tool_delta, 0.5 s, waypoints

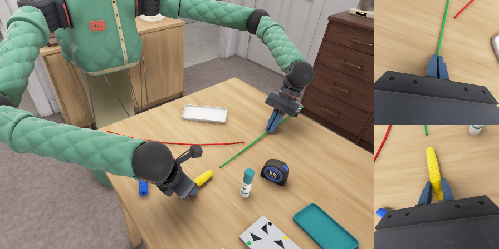R 5 570 425, 37 86 34, 66 1 -75, 24. L 300 573 684, -38 86 -33, -66 0 75, 4. Camera 589, 0 63 78, 100 0 0

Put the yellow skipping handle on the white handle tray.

R502501496500500500477 L502499500500500500525
